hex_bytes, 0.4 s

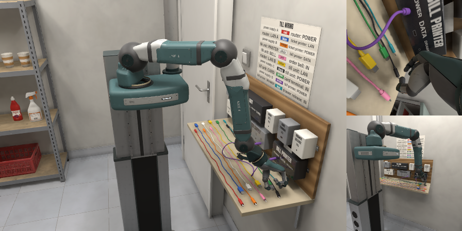R 387 754 909, 11 90 -42, 98 -2 21, 10, tips 17 30 107, 18 65 108, 6 44 74. Base. Camera 1664, -1 41 91, 100 3 0

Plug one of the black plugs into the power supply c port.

86081683B8F3A3FA32E6E800800800800800800800800800800800800
